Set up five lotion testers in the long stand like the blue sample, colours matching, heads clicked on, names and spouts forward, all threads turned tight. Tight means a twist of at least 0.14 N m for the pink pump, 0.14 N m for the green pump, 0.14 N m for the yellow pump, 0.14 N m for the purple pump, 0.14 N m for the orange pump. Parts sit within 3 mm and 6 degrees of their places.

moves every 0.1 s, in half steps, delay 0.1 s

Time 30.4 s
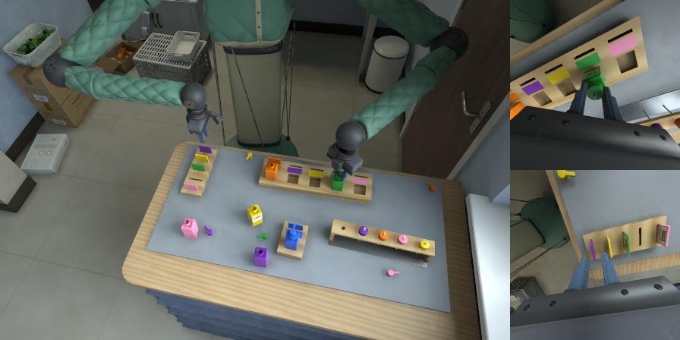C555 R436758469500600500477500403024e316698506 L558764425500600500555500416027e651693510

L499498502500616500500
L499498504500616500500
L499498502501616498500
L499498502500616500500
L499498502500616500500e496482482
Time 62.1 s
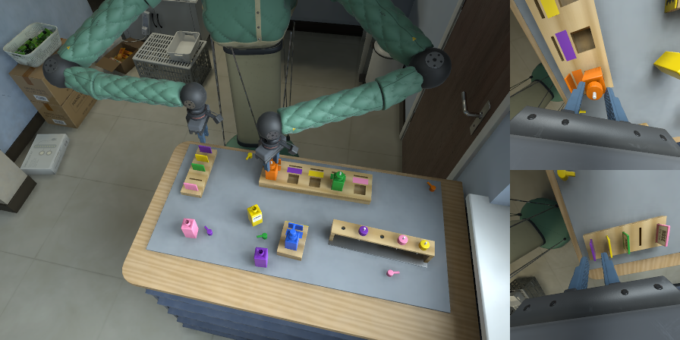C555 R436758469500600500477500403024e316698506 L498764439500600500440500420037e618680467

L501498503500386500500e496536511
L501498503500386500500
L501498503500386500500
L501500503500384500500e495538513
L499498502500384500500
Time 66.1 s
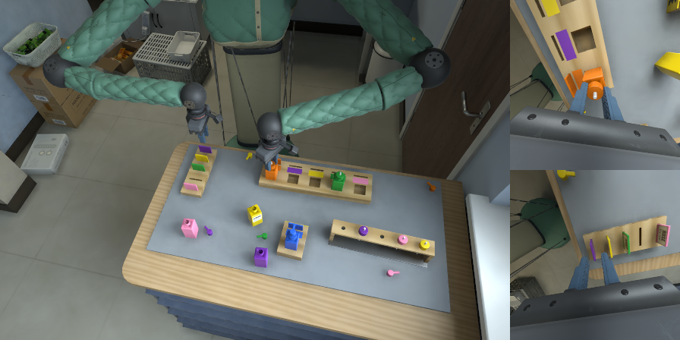C555 R436758469500600500477500403024e316698506 L499765439500600500425500433027e618679466

L502498501500616500500
L502498501500616500500e487466482
L502498501500616500500
L502498501500614500500
L501498503498604499500
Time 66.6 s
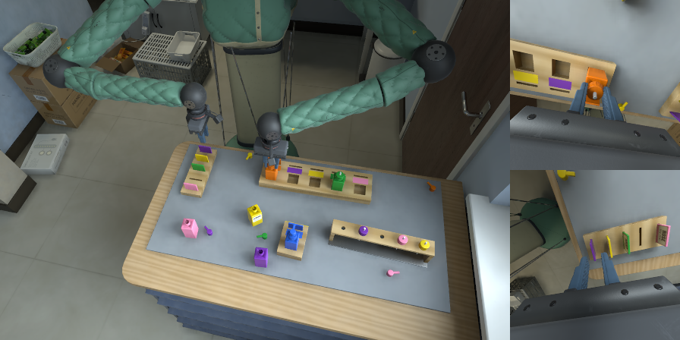C555 R436758469500600500477500403024e316698506 L499765439500600500406500533028e616669462

L501498503500590500500
L503496503500562500500e489480489
L503496503500530500500
hold
hold
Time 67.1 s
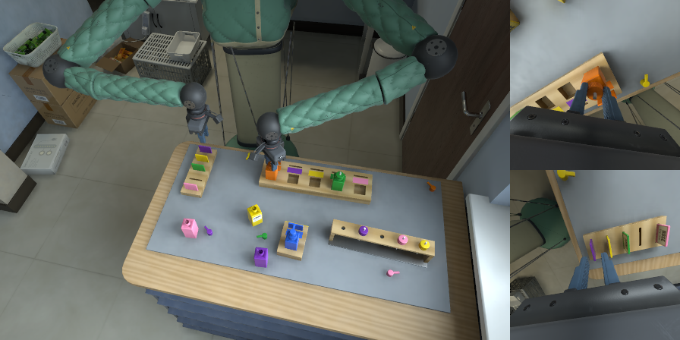C555 R436758469500600500477500403024e316698506 L499765439500600500444500583027e614664460

R499496502 L502496501500502500490
R487490500 L502496501500516500500
R472482496 L501496503500530500500
R445472492 L501496503498534499500
R421462488 L501496503498532499500
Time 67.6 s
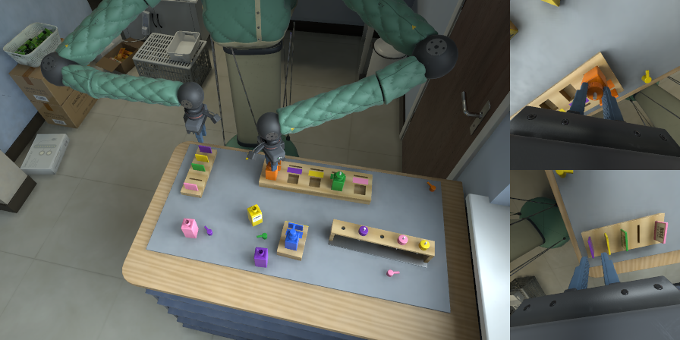C555 R433756468500600500477500403024e314696508 L499765439500600500454500589027e614663460

R403454485e440430557 L501496503500522500500
R396450480
R396458480
R404474483
R422500486500498500500
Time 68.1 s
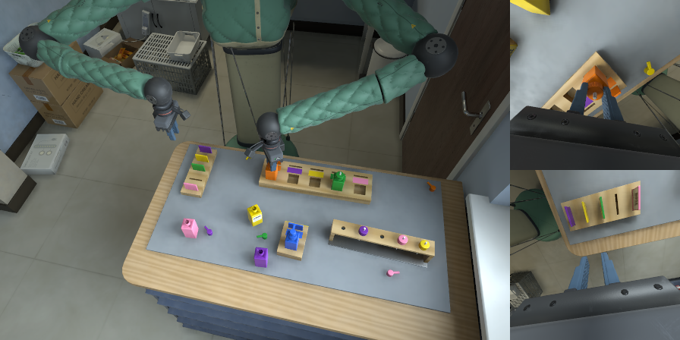C555 R411746464500600500477500403024e298679525 L499765439500600500466500594027e614662459

R442526489
R463546495
R481556499
R494546500
R500530500
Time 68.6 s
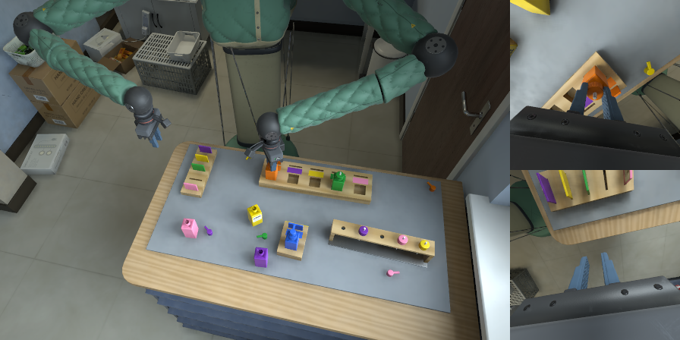C555 R393753460500600500478500402024e294675535 L499765439500600500466500594027e614662459

R503512503
hold
hold
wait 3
R504496501
hold
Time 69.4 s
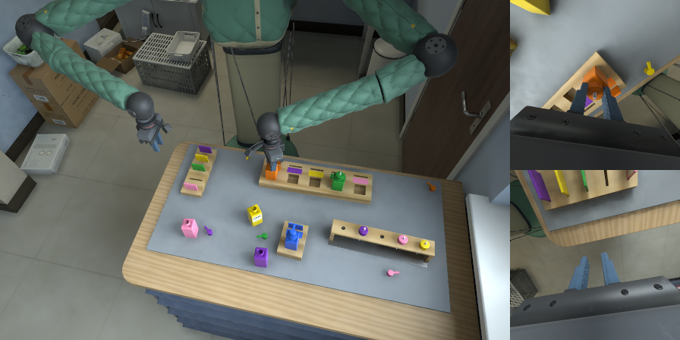C555 R393758460500600500478500402024e294677535 L499765439500600500466500594027e614662459

R504496501
hold
hold
R516488502 L502498501500504500510
R535476503
R561460502e524516447
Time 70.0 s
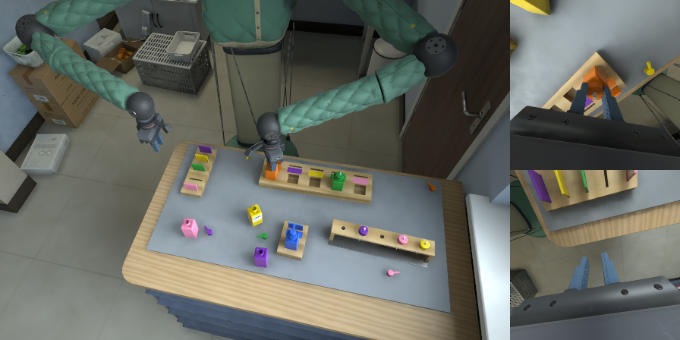C555 R394757460500600500478500402024e295677534 L499765439500600500466500594027e614662459

R582448503e532520431 L501494503
R595448503e540528421 L503480503
R597458504e548534418 L503462503
R582484503e548536428 L502432501
R565510503e542538445 L496408499499498502500
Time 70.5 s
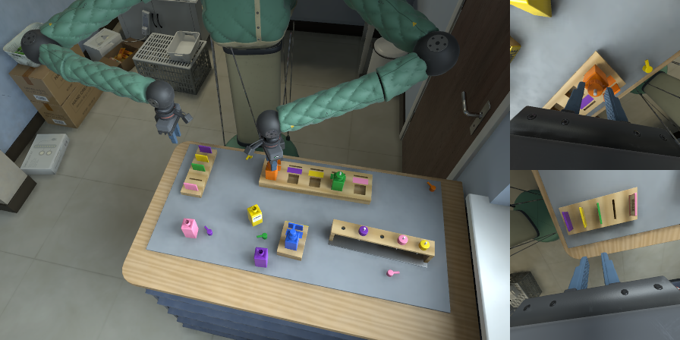C555 R415746460500600500478500402024e303683518 L499761439500600500468500595037e614660459

R545538504e535538464 L489402496500494500500
R524554505 L482418491500492500500
R509548504 L471444481500488500500
R506534502 L458472469500482500525
R511526500 L440494456500474500500
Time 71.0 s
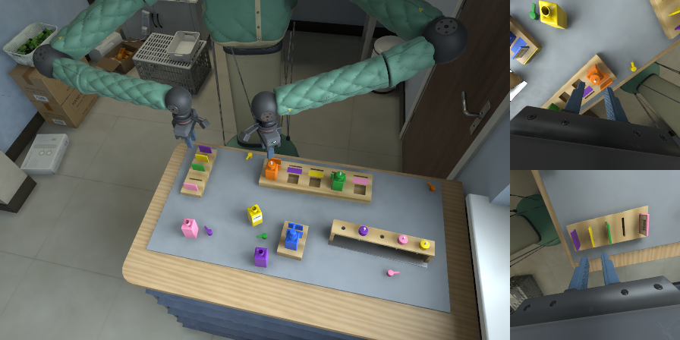C555 R425755461500600500478500402024e310691511 L495740436500600500462500593037e614650458

R519528501 L425506444500466500500e414516455
R525538503 L411510437500460500500e401518450
R523546502 L404508432498458499500e392522453
R516540504 L404510432498458499500e389530459
R507520503 L403504429497456501500e390520463
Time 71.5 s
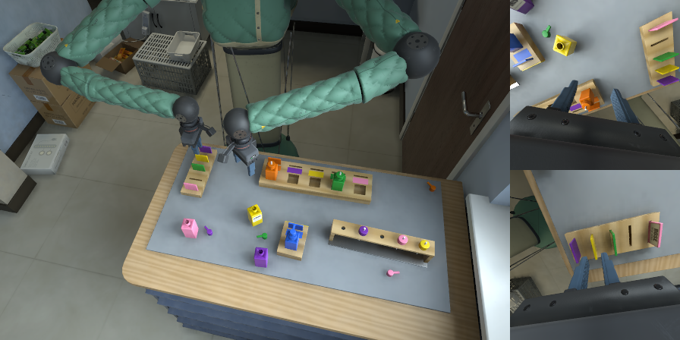C555 R430766461500600500478500402024e314698509 L474742420501600501435500576062e592653447

R504512506 L404512432499456502500e388528469
R503500503 L403508429497458501500e386530474
L403506429497458501500e382528479
L406510431497458501500e376532483
L413508435497460501500e382530490
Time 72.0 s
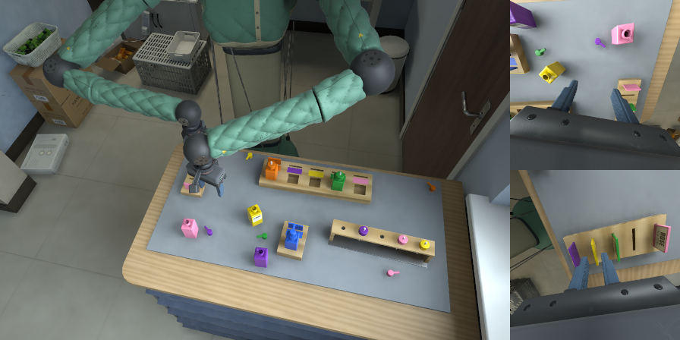C555 R430769461500600500478500402024e315699508 L447745401500600501410500545062e563658439

L423510443497464501500e391528495
L443520457497474501500e408532500
L458532469497480501500e422536503
L477548481499488502500e440540505
L489558489500494500500e452548510
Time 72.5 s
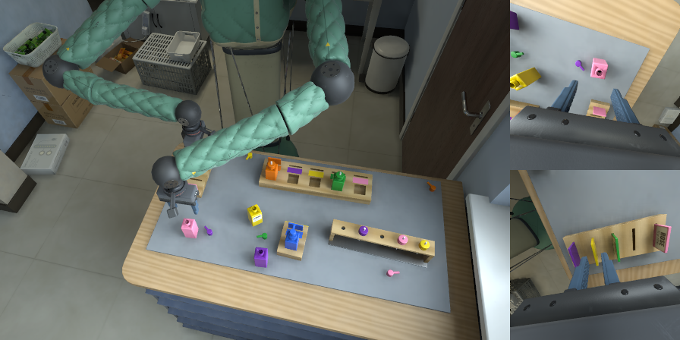C555 R430769461500600500478500402024e315699508 L427750387500600500401500517062e540663438

L497548497e464544510
L499532502e474528507
L503512503497500501500e480518503
hold
L504496501
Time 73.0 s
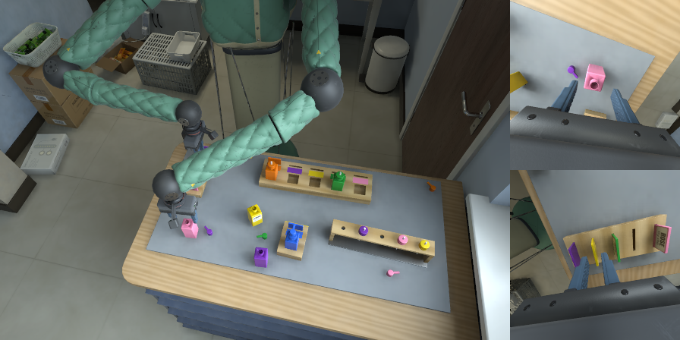C555 R430769461500600500478500402024e315700508 L426761385500600500401500514062e536670439

hold
hold
L501496503
R501504503 L501504503
R501518503 L501518503
R504530501500502500500 L503534503
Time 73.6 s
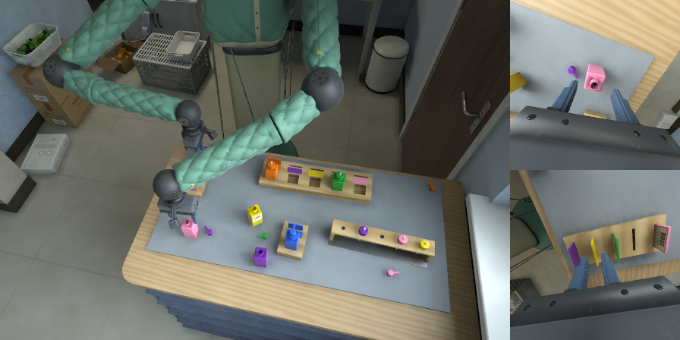C555 R430769461500600500478500402024e315699508 L426761385500600500401500514062e536670439

R504534501 L503544503500498500500
R504528501 L504548501
R503518503 L504540500
R501508503499500502476 L503530503
L503516503
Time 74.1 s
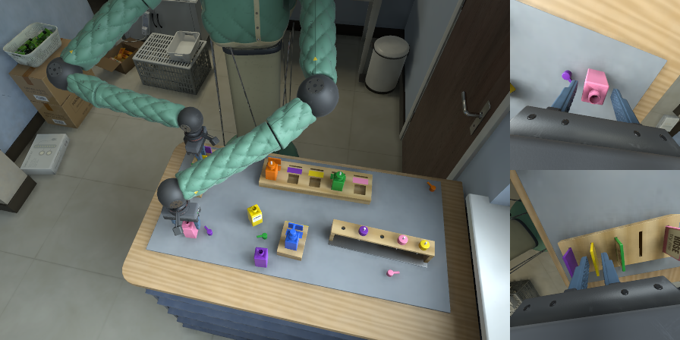C555 R430778461500600500477500403024e316703509 L426773385500600500401500513062e533677441

L503506503500500500474
Le477508504
hold
hold
hold
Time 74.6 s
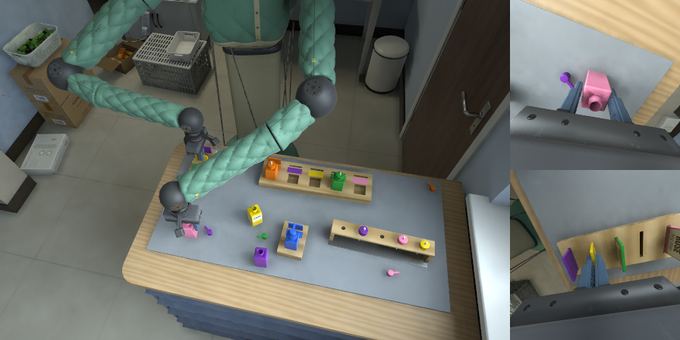C555 R430778461500600500477500403004e317703509 L426776385500600500401500513039e533679441

hold
L502496501500500500496
hold
L501496503
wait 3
L503480503
